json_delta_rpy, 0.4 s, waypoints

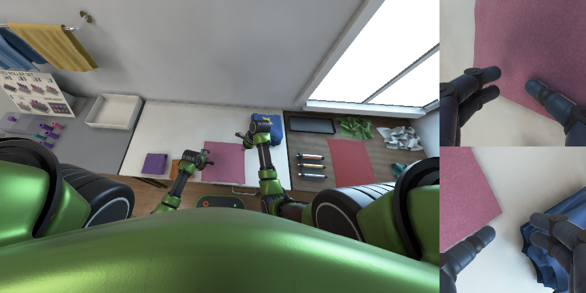R 498 -139 891, 46 0 -89, 83 -35 43, 37, tips 0 -28 145, 12 26 146, -12 26 147. L 418 104 811, 65 -22 -73, -74 0 -67, 26, tips 0 22 145, 12 -21 147, -12 -21 147. Base. Head 3 66. Camera 91 3 1701, 41 2 -91, 5 -100 0

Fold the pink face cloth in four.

{"right": {"position": {"x": 0.9, "y": 4.7, "z": -9.4}, "rotation": {"roll": 0.0, "pitch": 3.8, "yaw": -0.6}, "grip": 0.30, "thumb": {"thumb_x": 0.0, "thumb_y": -0.2, "thumb_z": 0.0}, "index": {"index_x": 0.0, "index_y": 0.4, "index_z": 0.2}, "middle": {"middle_x": 0.0, "middle_y": 0.2, "middle_z": 0.0}}, "left": {"position": {"x": 3.0, "y": 1.9, "z": 19.6}, "rotation": {"roll": 0.3, "pitch": 1.6, "yaw": 1.0}, "grip": 0.35, "thumb": {"thumb_x": 0.0, "thumb_y": 13.0, "thumb_z": 1.1}, "index": {"index_x": 0.0, "index_y": -5.0, "index_z": 0.0}, "middle": {"middle_x": 0.0, "middle_y": -4.5, "middle_z": 0.0}}, "base": {"forward": 0.0, "left": 0.2, "turn_left": 0.0}}
